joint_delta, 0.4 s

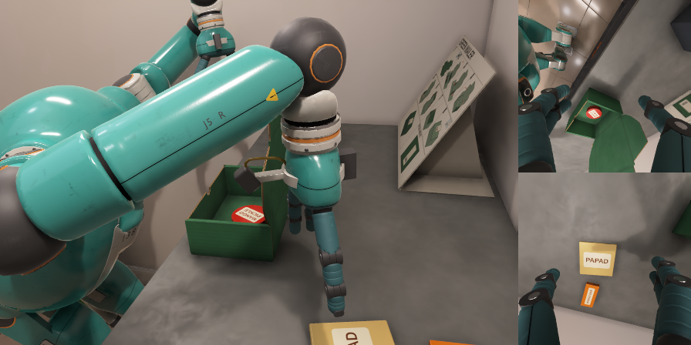R joints 131 89 -76 85 106 -107 -73, 533 -376 1006, 4 2 -100, -21 98 1, 126, tips 0 -75 145, 12 74 147, -12 74 147. L joints 141 92 -58 129 130 -96 -81, 344 183 1054, 15 -20 -97, 93 36 7, 98, tips 0 58 146, 12 -57 147, -12 -57 147. Torso joints 330. Base. Camera 516 -778 1321, -10 89 -44, 99 8 -7

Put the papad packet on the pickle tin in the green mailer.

R450431464382463554498500t500499500i500499500m500500500 L501498500499500499502501t500501500i500500500m500500500 B500500500
